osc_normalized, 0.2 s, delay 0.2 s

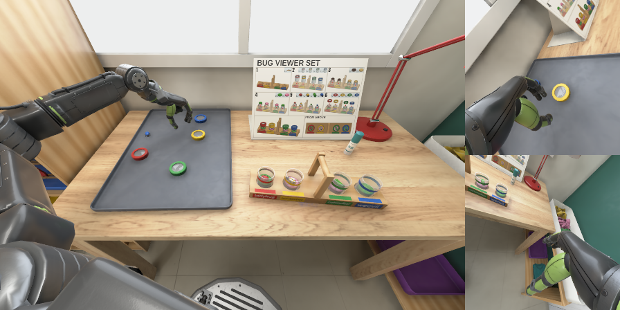R 194 -466 919, 0 0 -100, 99 -14 0, 96, tips 15 -12 123, 21 106 124, 4 106 125, -13 107 122, -28 104 102. L 550 402 817, 2 0 -100, -94 35 -2, 39, tips 15 -20 124, 23 -74 125, 6 -74 125, -10 -40 66, -21 -39 59. Base. Head 20 45. Camera 96 28 1191, 67 24 -71, 34 -94 0

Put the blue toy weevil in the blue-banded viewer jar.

[0.000, 0.000, 0.000, 0.000, 0.000, 0.000, -1.00, 0.000, 0.000, 0.000, 0.000, 0.000, 0.000, 0.000, 0.000, 0.000, 0.000, 0.000, 0.000, 0.000, 0.000, 0.000, -0.077, 0.327, -0.054, 0.001, -0.004, 0.039, 0.18, 0.000, 0.000, 0.000, 0.000, 0.000, 0.000, 0.000, 0.000, 0.000, 0.000, 0.000, 0.000, 0.000, 0.000, 0.000, 0.000, 0.000, 0.000, 0.000, 0.000]
